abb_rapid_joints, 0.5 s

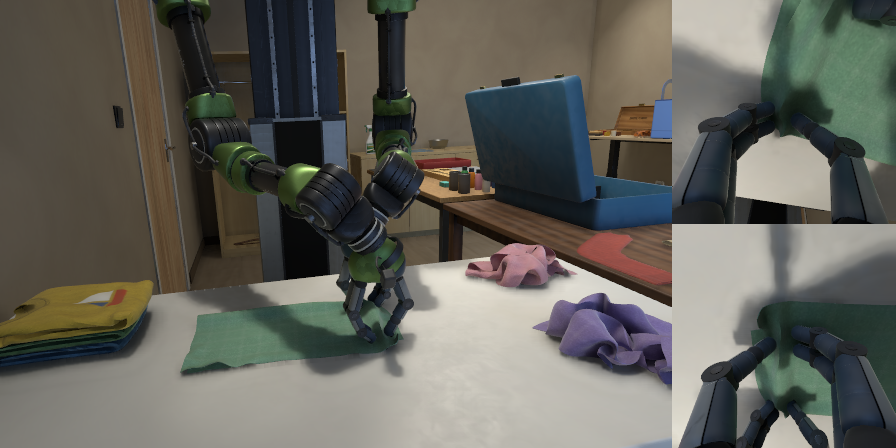R joints -38 13 72 38 -67 109, 427 133 817, 0 1 -100, 17 -99 -1, 17, tips 0 -17 145, 12 17 146, -12 17 146. L joints -8 -26 110 38 -67 109, 307 126 817, 0 0 -100, 35 -94 0, 17, tips 0 16 145, 12 -18 146, -12 -17 146. Torso joints 727. Base. Camera 1055 51 1149, -97 3 -24, 4 100 -4
T_ROB_R: MoveAbsJ [-38.2,12.7,71.6,38.1,-67.4,108.6], vmax, fine, tool0;
T_ROB_R: g_MoveTo 16.8;
T_ROB_R: Set_thumb [0.0,-17.1,145.2];
T_ROB_R: Set_index [11.5,16.6,146.0];
T_ROB_R: Set_middle [-11.5,16.8,146.2];
T_ROB_L: MoveAbsJ [-8.2,-26.2,109.9,37.8,-67.1,108.6], vmax, fine, tool0;
T_ROB_L: g_MoveTo 16.7;
T_ROB_L: Set_thumb [0.0,16.2,145.4];
T_ROB_L: Set_index [11.5,-18.4,146.0];
T_ROB_L: Set_middle [-11.5,-16.8,146.2];
Set_torso [727.2];
Set_base [0.0,0.0,0.0];

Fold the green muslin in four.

T_ROB_R: MoveAbsJ [-37.9,12.6,71.2,38.1,-67.5,108.1], vmax, fine, tool0;
T_ROB_R: g_MoveTo 2.7;
T_ROB_R: Set_thumb [0.0,-9.5,145.2];
T_ROB_R: Set_index [11.5,9.3,146.2];
T_ROB_R: Set_middle [-11.5,9.5,146.4];
T_ROB_L: MoveAbsJ [-8.8,-25.9,109.3,37.7,-66.6,109.0], vmax, fine, tool0;
T_ROB_L: g_MoveTo 1.4;
T_ROB_L: Set_thumb [0.0,6.9,145.3];
T_ROB_L: Set_index [11.5,-11.7,146.0];
T_ROB_L: Set_middle [-11.5,-9.5,146.1];
Set_base [0.1,-0.1,0.0];
